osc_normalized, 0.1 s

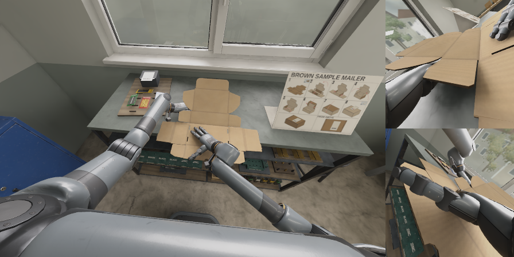R 486 -14 823, 23 14 -96, 79 55 27, 96, tips 125 10 37, 33 143 96, 6 155 99, -22 145 97. L 713 92 821, 18 -29 -94, -50 80 -34, 28, tips 58 -103 74, 33 -143 97, 6 -153 101, -22 -144 97. Base. Head 5 52. Camera 123 6 1444, 61 5 -79, 9 -100 0

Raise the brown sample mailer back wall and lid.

[0.000, 0.000, -0.012, 0.000, 0.000, 0.000, -1.00, 0.000, 0.000, 0.000, -0.001, 0.012, -0.009, 0.000, 0.000, 0.000, 0.000, 0.013, -0.013, -0.037, -0.002, 0.079, 0.030, 0.013, -0.121, 0.42, 0.000, 0.000, 0.000, 0.000, 0.000, 0.000, 0.000, 0.000, 0.000, 0.000, 0.000, 0.000, 0.000, 0.000, 0.000, 0.000, 0.000]
